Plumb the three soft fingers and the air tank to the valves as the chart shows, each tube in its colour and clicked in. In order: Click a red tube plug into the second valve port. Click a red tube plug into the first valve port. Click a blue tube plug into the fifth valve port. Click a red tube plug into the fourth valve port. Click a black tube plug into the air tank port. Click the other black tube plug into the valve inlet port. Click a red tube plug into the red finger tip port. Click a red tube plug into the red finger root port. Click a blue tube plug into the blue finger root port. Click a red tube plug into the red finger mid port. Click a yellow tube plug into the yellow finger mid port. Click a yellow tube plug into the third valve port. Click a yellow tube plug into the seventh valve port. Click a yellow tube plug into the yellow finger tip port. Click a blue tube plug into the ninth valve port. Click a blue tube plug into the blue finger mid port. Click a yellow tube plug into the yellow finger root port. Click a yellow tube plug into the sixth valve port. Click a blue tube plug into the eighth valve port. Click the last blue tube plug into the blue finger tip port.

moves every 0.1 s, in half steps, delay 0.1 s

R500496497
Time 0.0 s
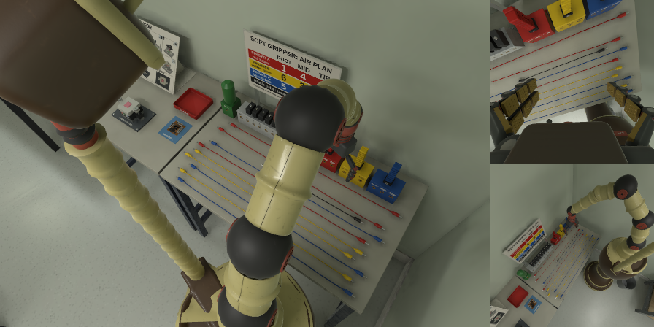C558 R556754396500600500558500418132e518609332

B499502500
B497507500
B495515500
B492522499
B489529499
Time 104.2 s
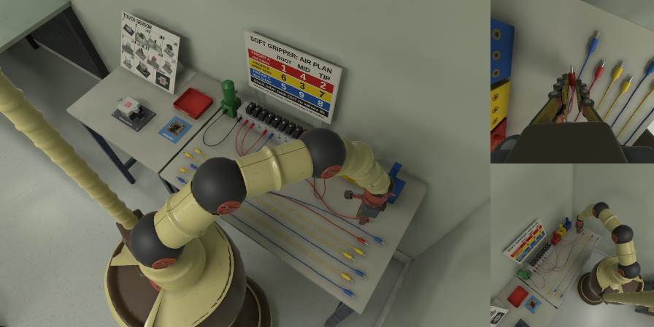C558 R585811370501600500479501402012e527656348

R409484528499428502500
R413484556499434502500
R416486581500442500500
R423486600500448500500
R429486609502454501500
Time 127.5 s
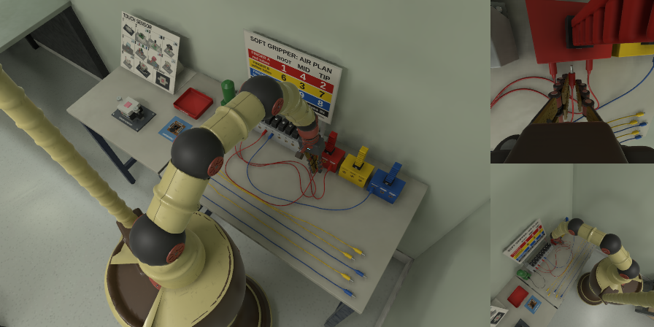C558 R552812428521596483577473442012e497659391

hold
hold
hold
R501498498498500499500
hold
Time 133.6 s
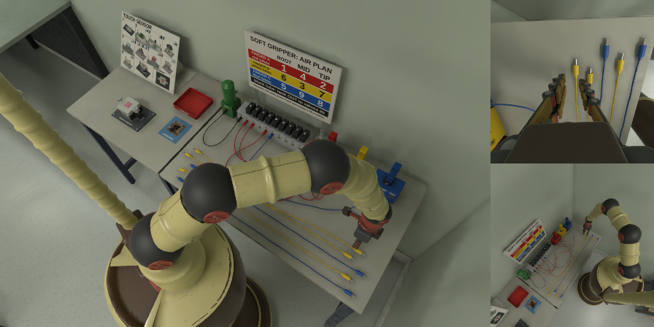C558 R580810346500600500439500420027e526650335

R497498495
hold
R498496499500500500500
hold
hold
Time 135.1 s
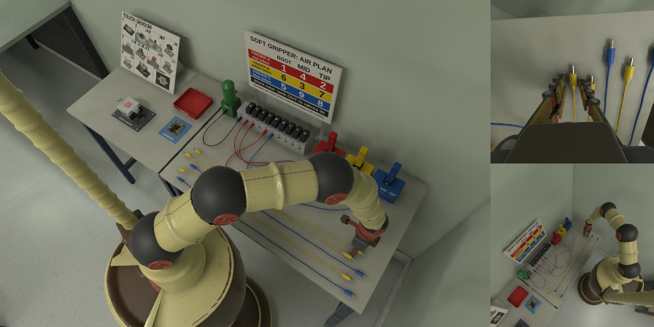C558 R579822345500600500439500421027e530660334

R497498500500500500473
hold
hold
hold
R497498500
hold
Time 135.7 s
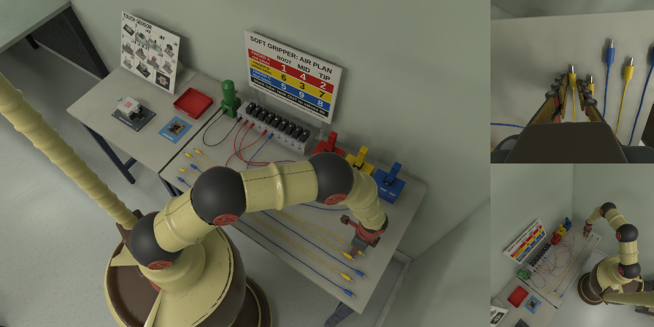C558 R579822345500600500439500421016e530660334

hold
hold
hold
hold
hold
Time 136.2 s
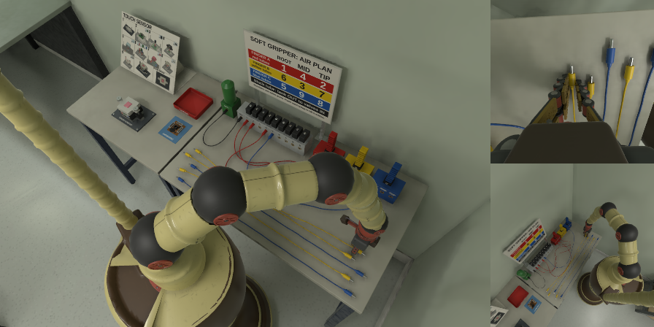C558 R579822345500600500439500421012e530660334

R497482500
R499466502500498500500
R501446508497490500500
R505436517496478502500
R511442534492458504500
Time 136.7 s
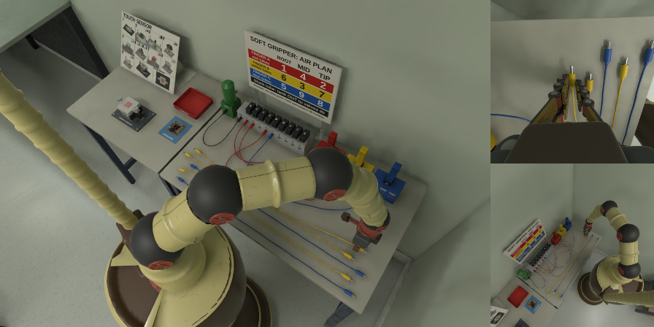C558 R580815346500600499443499418012e528656335

R518458548491438505500
R522468556486426504500
R525468558485424503500
R523466561484424500500
R517466562486422499500
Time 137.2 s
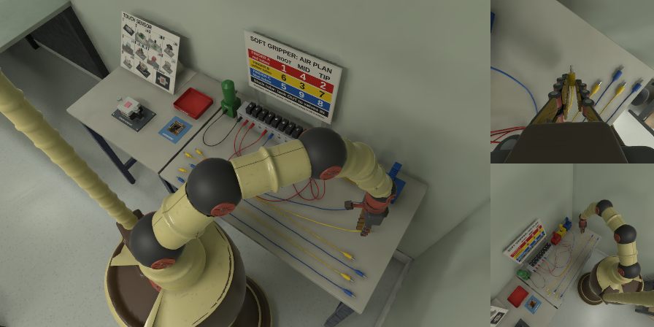C558 R586806358500599489497488401012e526652344

R503474571488424496500
R487482581489430494500
R466494595489436494500
R451502601491442495500
R443508601494450495500
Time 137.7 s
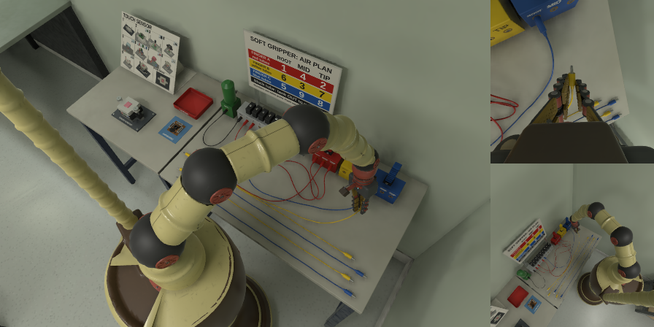C558 R584802379512597481555478420012e519650359

R446510595497458495500
R460516583498466496500
R480524574498476496500
R503530558498486499500
R517532546500494500500
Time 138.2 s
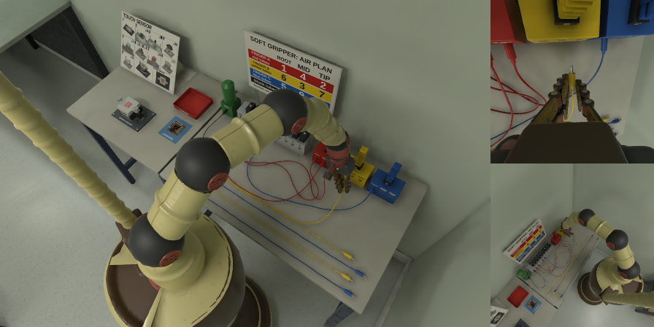C558 R574807402522596482576472442012e510654374

R519524528503498500500
R513514516
hold
hold
hold
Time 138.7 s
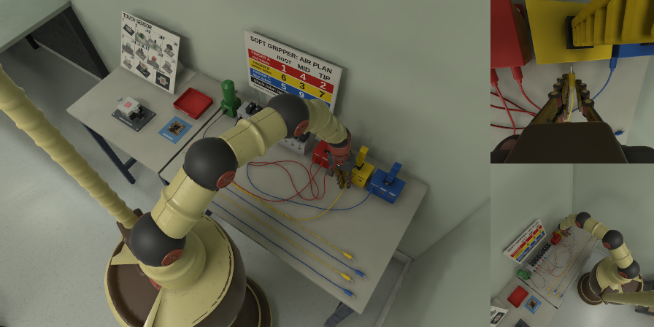C558 R578812408522596483577472443012e512662378

hold
R501498498
hold
R501498496
R501498496
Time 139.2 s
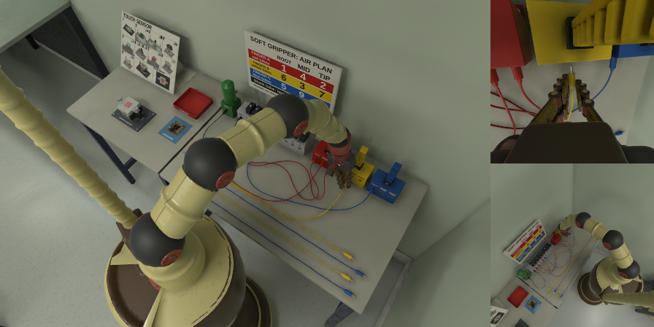C558 R578812408522596483577472443012e512662378

R501498496
hold
hold
R502496501
R505494507
R507494511
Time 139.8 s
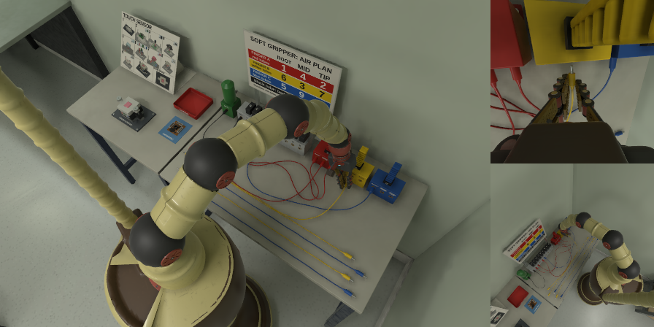C558 R579812408522596483577472443012e512663378

R507496511
R508496509
R510496510500498500500
R511494511
R513492516
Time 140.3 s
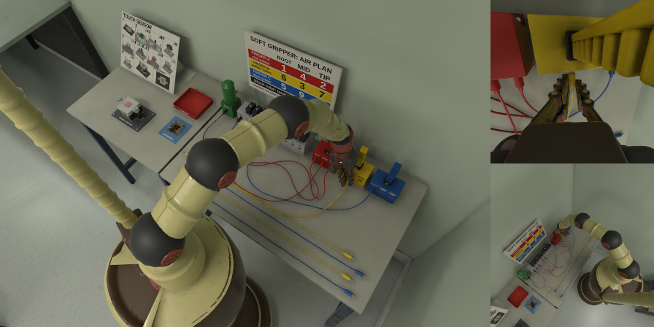C558 R581812411522596483577472443012e512665379

R514492518
R514492518
R513492516
R510492510
R505494504
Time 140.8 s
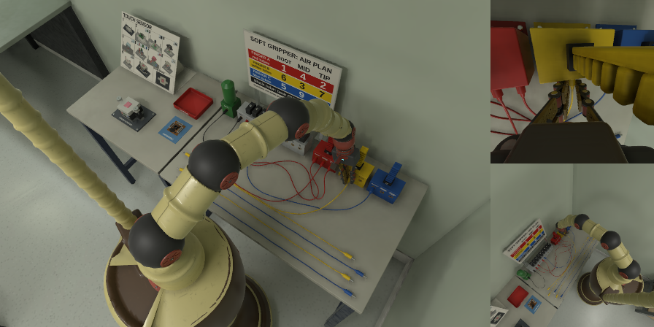C558 R582812413521596482578472443012e513668381

R501494498
R500494497
hold
hold
R498496496
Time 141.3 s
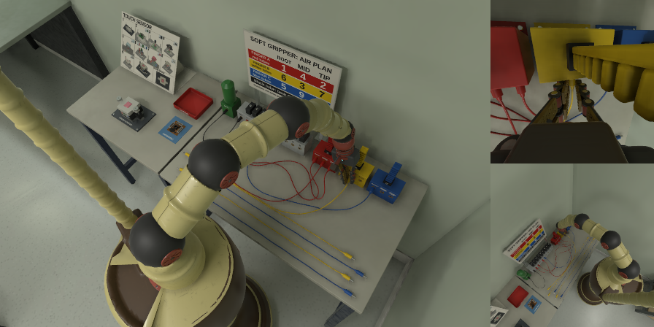C558 R582812413522596483578472443012e513666380

hold
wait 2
R498496496500500500514
R498496496500500500510
hold
hold
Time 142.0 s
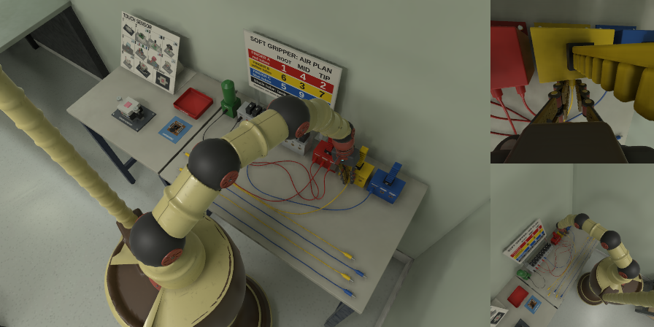C558 R582812413522596483578472443012e513666380

hold
hold
R498490499
R494478501
R481462498
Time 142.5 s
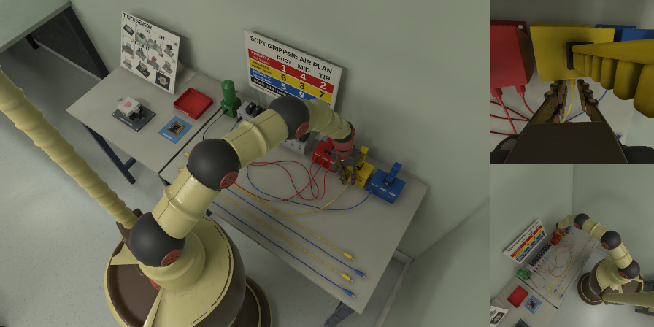C558 R582812413522596483578472443022e512665380

R453452491502494501500
R423452490503486502505
R393466497502476504500
R373482509502470507500
R366496524502468507500
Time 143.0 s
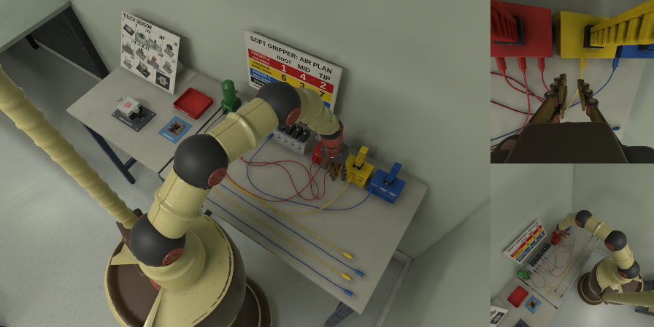C558 R568803413523597487583474451022e505651379

R370500535502466507500
R371504541501466508500
R370502542503466510500
R370502542503468510500
R368502541501466508500
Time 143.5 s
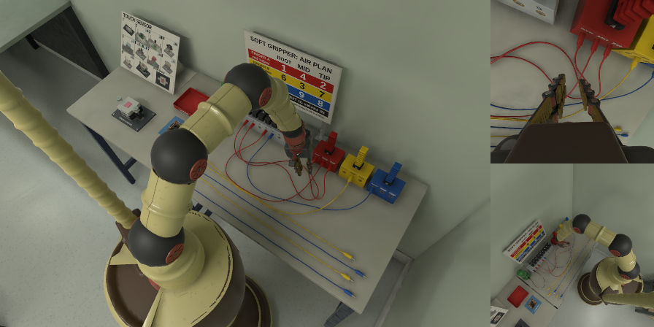C558 R534803423520598495595479477027e489643386

R370502542501466508500
R370502542501466508500
R370502542501468508500
R371502544500468510500
R374502540500468510500
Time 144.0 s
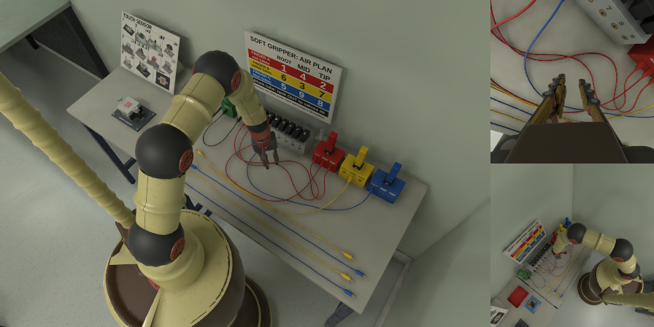C558 R498804436514599501599486508027e468639396

R375502542500466510500
R374502540498466509500
R374502543498468509500
R373502542498468509500
R372502539498468509500
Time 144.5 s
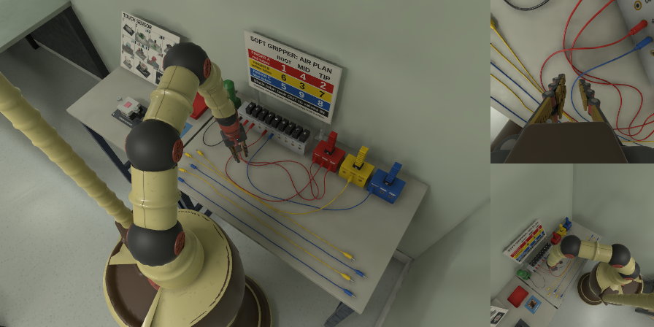C558 R469805446508600502594491533027e453639402

R371502541498468509500
R377506540498468509500
R387510536498472506500
R402514530498476506500
R423516523498480506500
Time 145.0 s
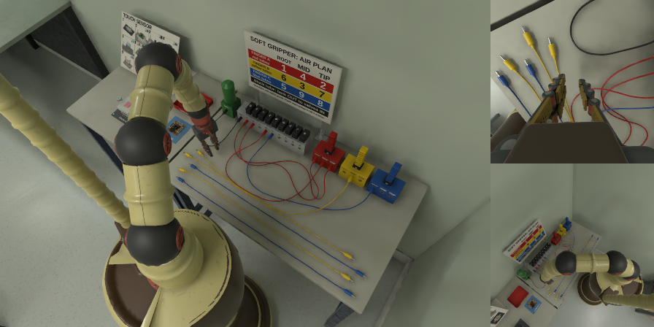C558 R438807457503600501582497558027e435643408

R444514517499486504500
R463510509500492503500
R478504503500496503500
R490500500
R498498499502498501500
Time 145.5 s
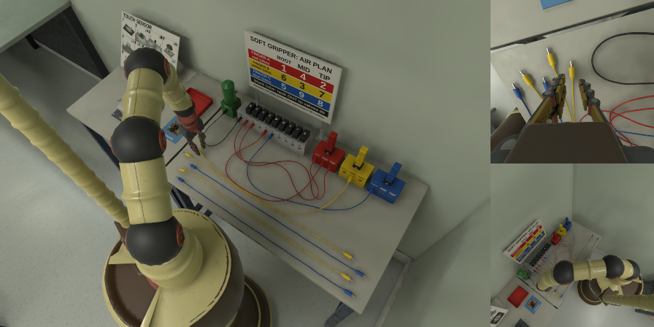C558 R425811461500600500575500566027e427648411

hold
R500496497
hold
hold
R498494496
hold
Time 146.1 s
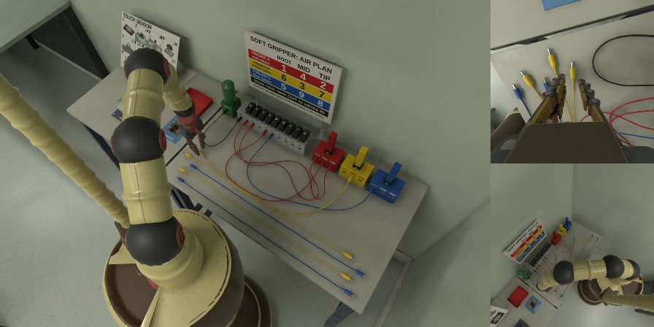C558 R425811462500600500574500567027e427648411

hold
hold
R500512497
R500530497
R500544497
R500544500500498500500
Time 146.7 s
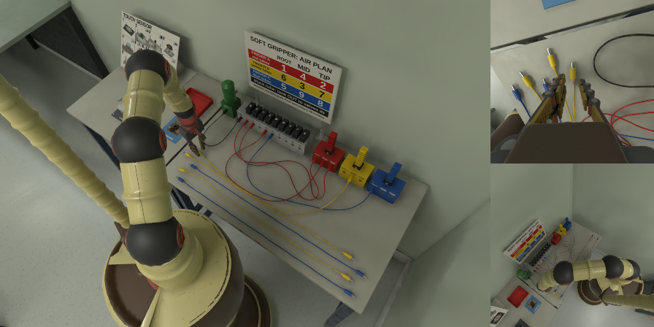C558 R424814461500600500574500567027e427651412

R501536496
R501524496
R500508497
hold
hold
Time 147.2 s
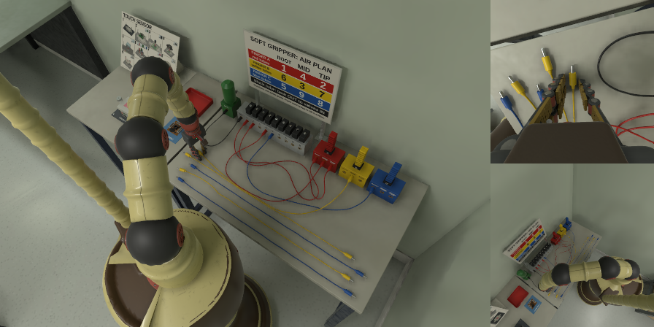C558 R425822462500600500574500568027e427658414

R500500497500500500490
R500500497500500500490
R500500497500500500490
hold
hold
R498498496500500500478
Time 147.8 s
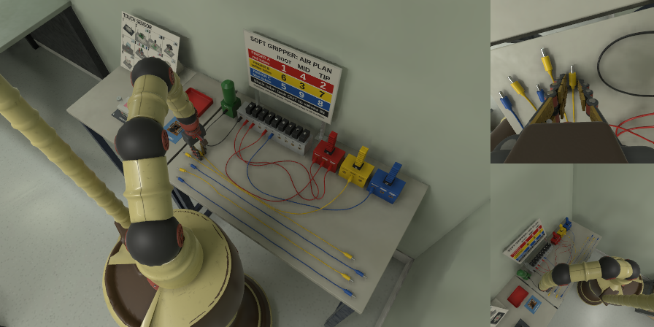C558 R425822462500600500574500568019e427658414

hold
hold
hold
hold
hold
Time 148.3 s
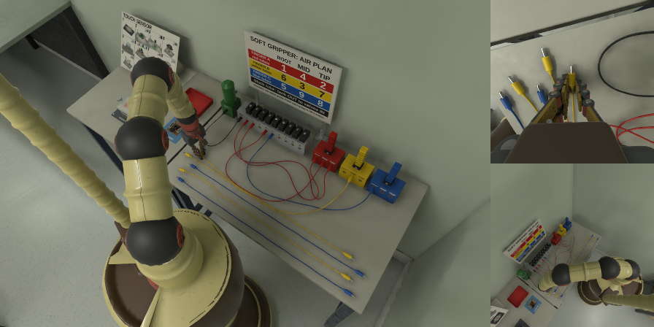C558 R424822461500600500574500568012e427659414

hold
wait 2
R500482497
R502466497
R513444500500506500500
R529434502500516500500
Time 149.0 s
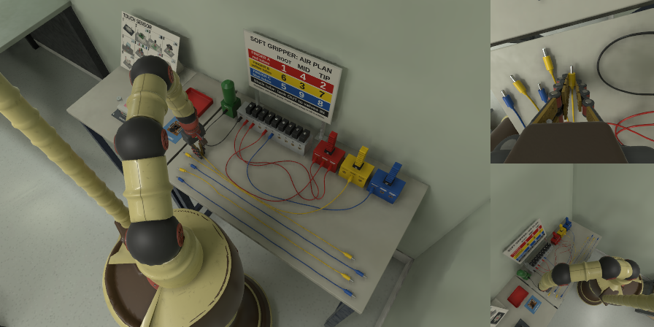C558 R425818462500600500574500568012e427654413

R559438509500532500500
R585454511500548500500
R597472516500560500500
R596482517498568499500
R593488515500570497500
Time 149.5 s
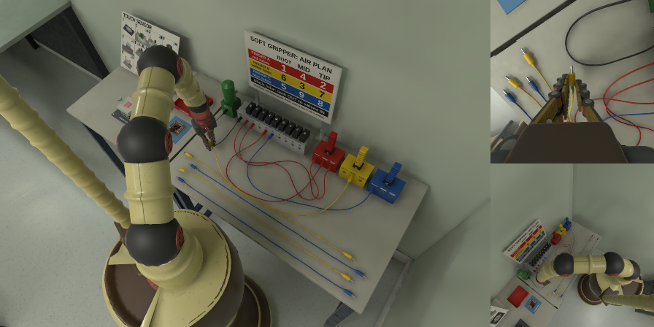C558 R441807464499600500591500541012e438647410

R590488512500570497500
R588490511501572498500
R590490512501572498500
R585492511501568498500
R580492515501562498500
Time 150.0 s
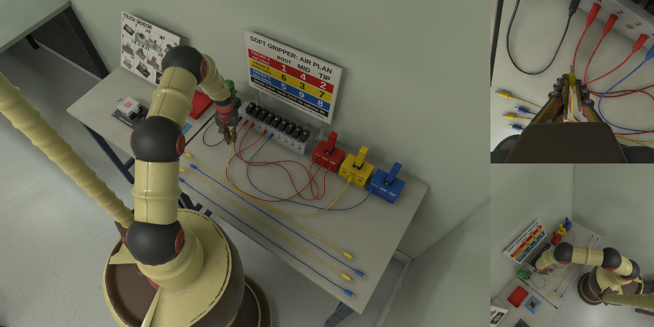C558 R464806468500600500598500478012e452648410

R570502517500550500500
R563512527500538500500
R551522532501522498500
R537526534501510498500
R521522525
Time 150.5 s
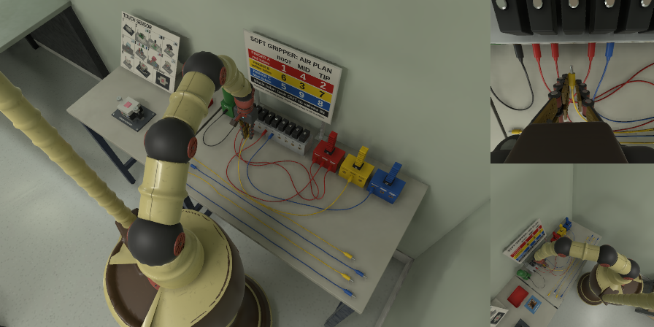C558 R482808474500600499581500441012e463656411

R513512516
R506502505
R501498498
hold
hold
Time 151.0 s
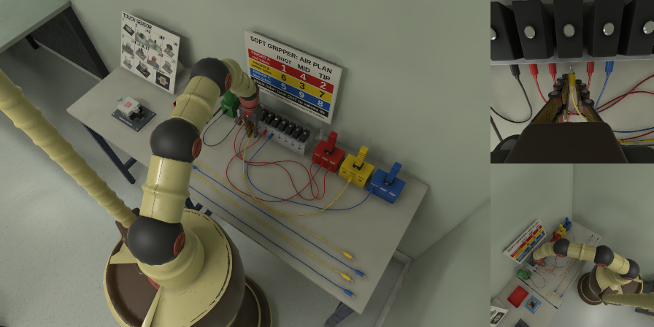C558 R486812478500600500580500440012e465662413

R503496502501500498500
R507496508
R508496509
R508496509
R508496509
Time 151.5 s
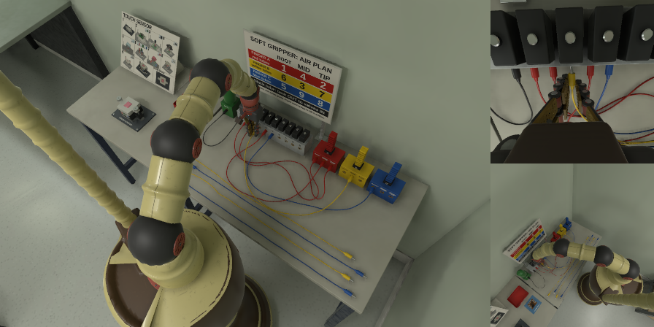C558 R487812480501600500580499440012e465663413

R508494509
R510494513
R512492514
R512492517
R514492518
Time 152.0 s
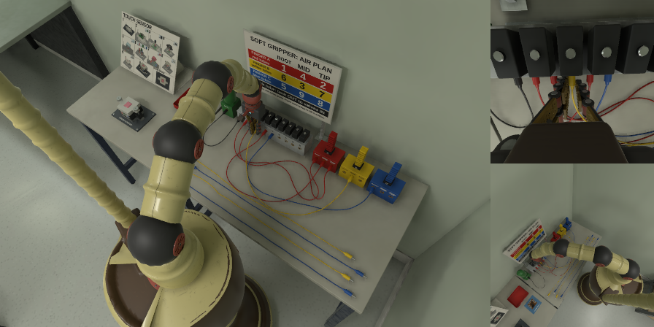C558 R489812482500600499580499440012e466666414

R512492517
hold
R503494505
R500494500
R498494499
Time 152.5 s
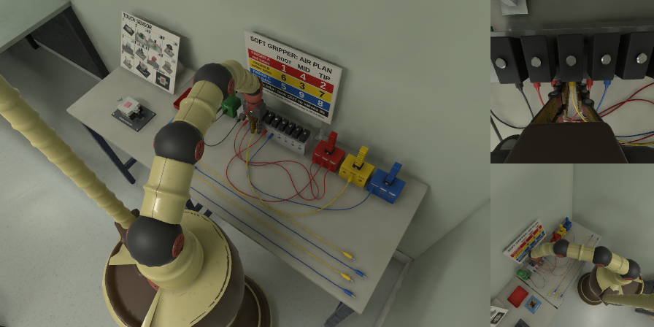C558 R490812484500600499580499441012e466667414

hold
R500494497
hold
R500494497501502498515
hold
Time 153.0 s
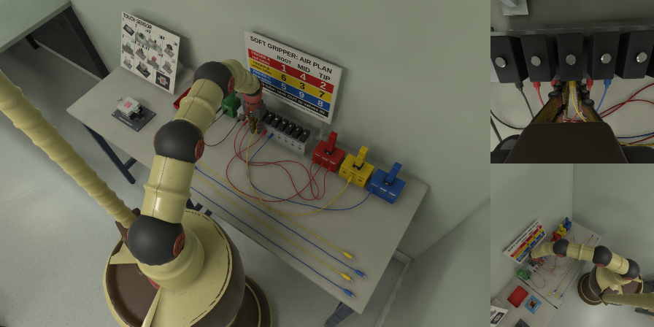C558 R490812484501600500580499440012e466666414

hold
R500494497502500501500
hold
hold
hold
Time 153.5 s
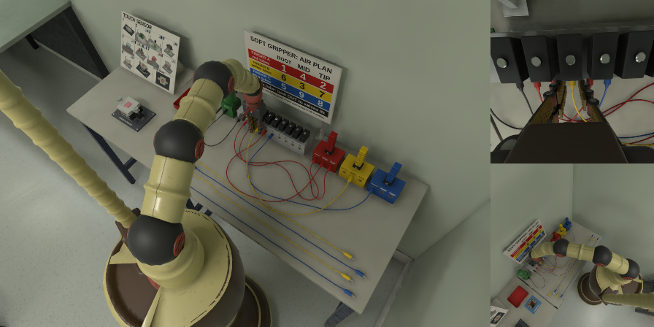C558 R490812484500600500580500440027e466666414

hold
R500494497
R498484496
R495470493
R479456488500494500500
R458450479500488500500
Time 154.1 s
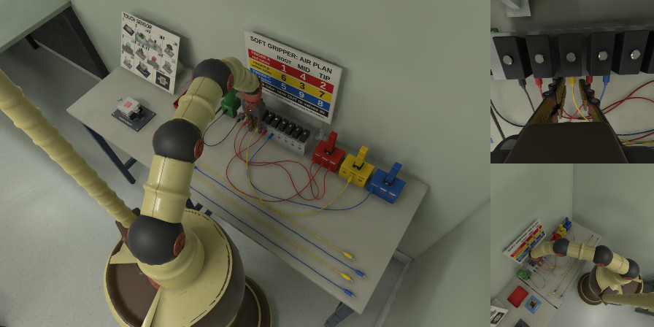C558 R489809483500600500580500440027e466663413

R430462473500474500500
R409480467500460500500
R399494466498446499500
R399498466500438500500
R402502469499434502500
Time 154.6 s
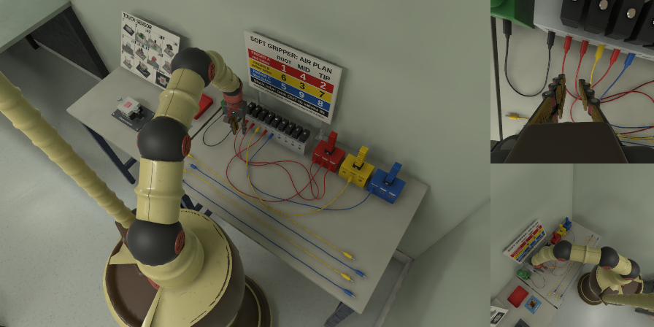C558 R469803477501600501595499469027e455651411

R405504468499434502500
R407504470499434502500
R405504468499432502500
R404502470500432500500
R405502468500434500500
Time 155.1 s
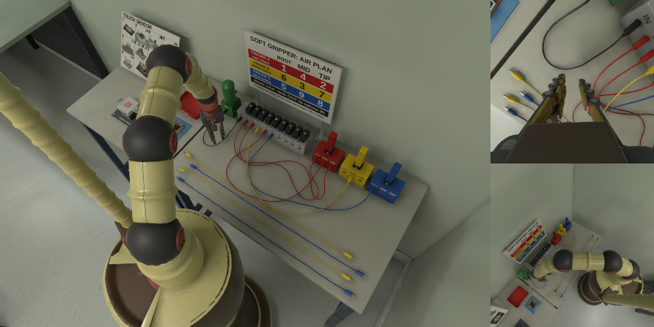C558 R444805470500600500596500529027e441647411

R408506468499438502500
R413506472500442503500
R419510474500452503500
R426514475499464502500
R437516476500476500500
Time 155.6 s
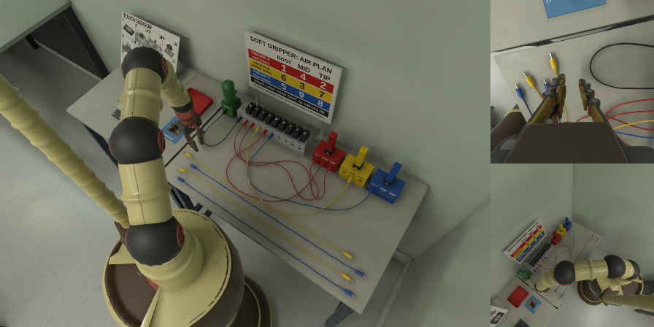C558 R422807464500600501570500571027e427646410

R449514480502482501500
R466508486500490503500
R479504491499494502500
R491500495
hold
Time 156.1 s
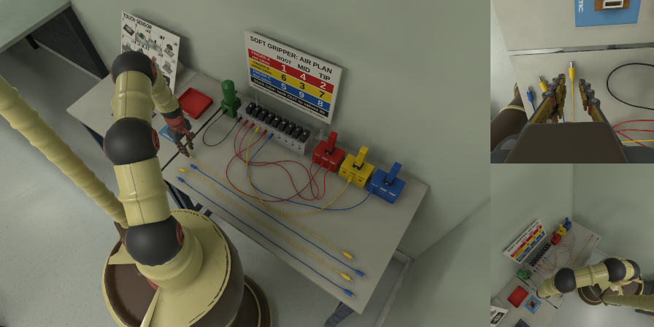C558 R411811461500600500561500579027e419649409

hold
R500510497
R498526496
R499542494501500498500
R500542497
R499534494
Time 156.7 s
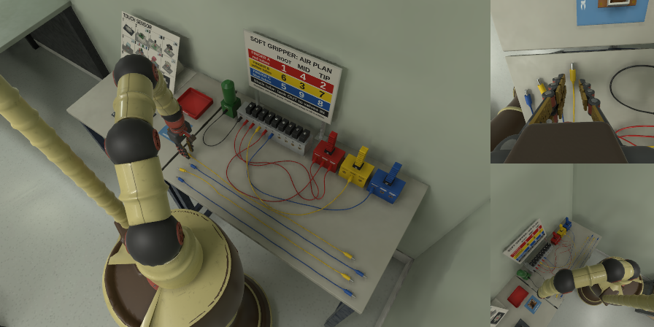C558 R411816460500600500561500579027e418653411

R500522497
R500510497
hold
R500498497500500500490
R500498497500500500473
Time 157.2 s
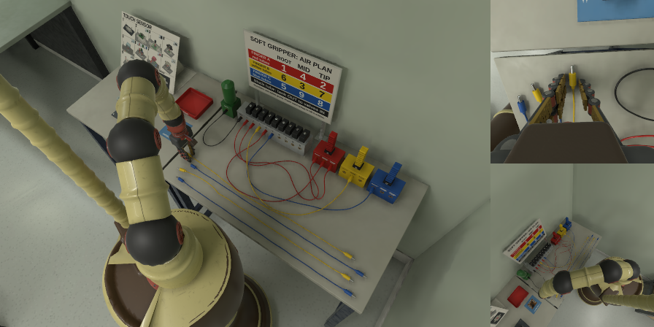C558 R411822460500600500561500579027e418658412

hold
hold
hold
hold
R500496497
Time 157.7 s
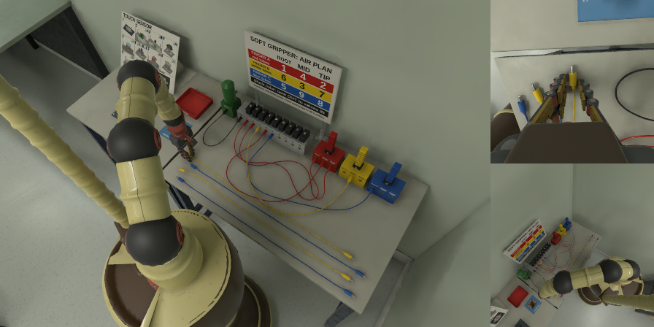C558 R411822460500600500561500579020e418659413

hold
hold
hold
hold
hold
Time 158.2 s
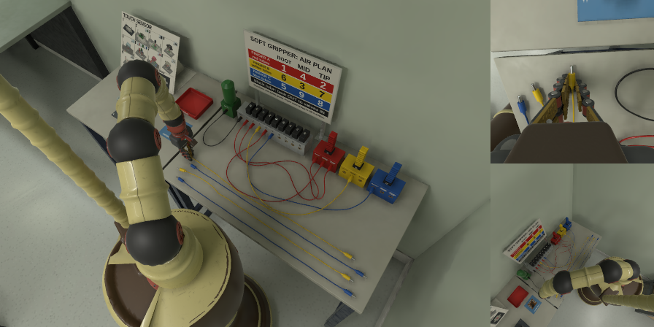C558 R411822460500600500561500579012e418659412

R500480497
R501464498
R512444504500510500500
R524438511500524500500
R544442525500546500500
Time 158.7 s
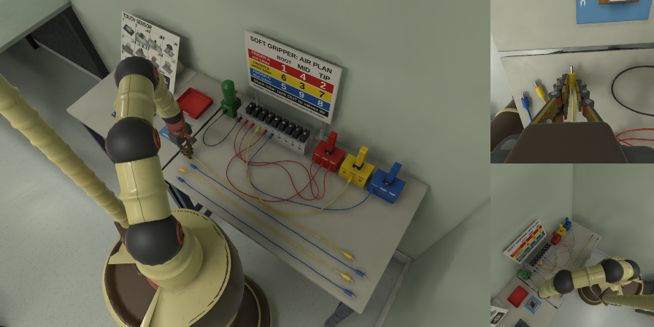C558 R412817461500600500563500578012e419654411

R560458534500562500500
R571468543500572500500
R571468546500576500500
R575468541498576499500
R580468535501574498500
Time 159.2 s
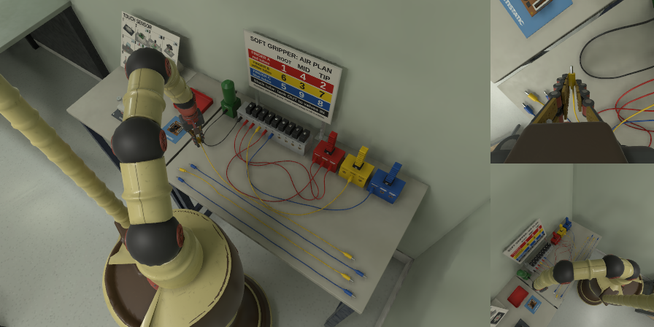C558 R427806470500600500594500535012e429648411

R596474517501568498500
R613480495501562498500
R624490473500550500500
R627498458500538500500
R625502448498530499500
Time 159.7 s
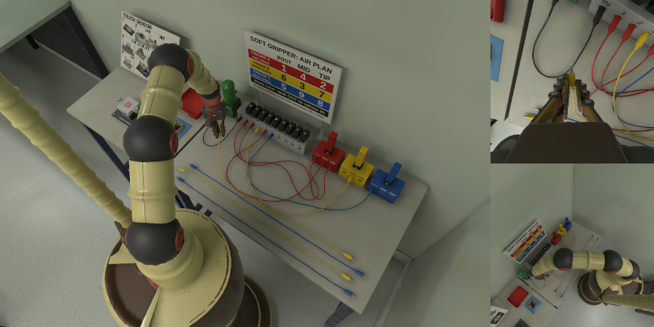C558 R453801473500600500597500478012e445646410

R622504446500526497500
R620504445500524497500
R622504446500524497500
R622504446498524499500
R618506448498522499500
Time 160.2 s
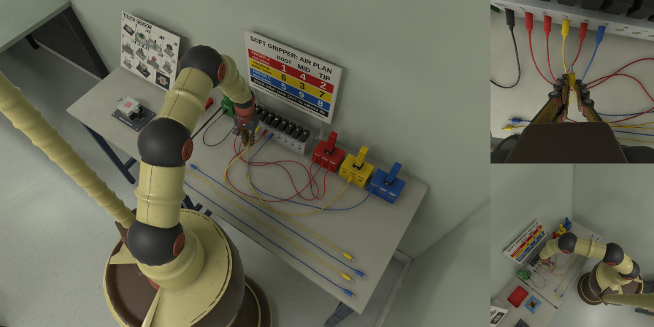C558 R485803459500600500589500454012e465645404

R604512462501518498500
R589518481501514498500
R565526505500510497500
R547530524
R526526528
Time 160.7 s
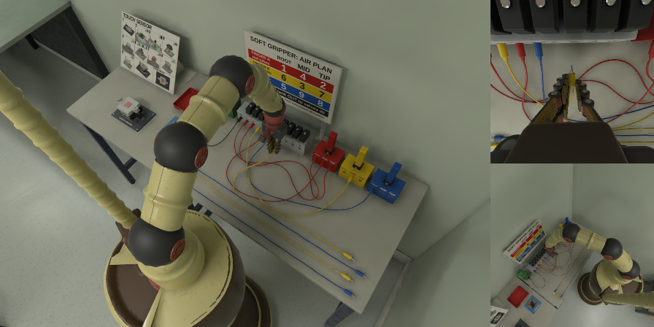C558 R510808452499600500581500441012e481651400

R515516520
hold
hold
hold
hold
